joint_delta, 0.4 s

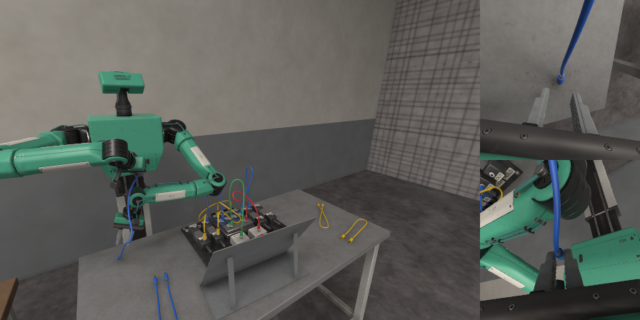R joints 91 31 -87 105 -38 83 -79, 408 -15 389, -68 37 -63, -48 -88 0, 13. L joints 55 15 -85 109 58 -76 80, 399 -107 91, -4 -34 -94, -18 -92 34, 32. Torso joints 788. Base. Camera 1354 -139 706, -80 52 -29, 54 84 1

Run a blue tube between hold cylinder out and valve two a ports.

R500500500500500500500488 L496499508479529508480500 B500500500
